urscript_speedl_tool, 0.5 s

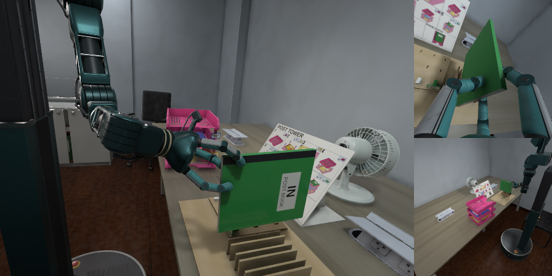R 66 202 449, 93 36 -1, 2 -10 -99, 32, tips 0 -4 148, 31 18 156, -28 16 156. Base. Camera 1211, 2 27 96, 100 -7 0

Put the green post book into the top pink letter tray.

speedl(in_tool([0.016, -0.077, -0.029, 0.16, 0.16, -0.31]), a=5)
rq_move(225)
set_thumb([0.000, 0.000, 0.000])
set_index([0.000, 0.000, 0.000])
set_middle([0.000, 0.000, 0.000])
set_base([0.000, 0.000, 0.000])
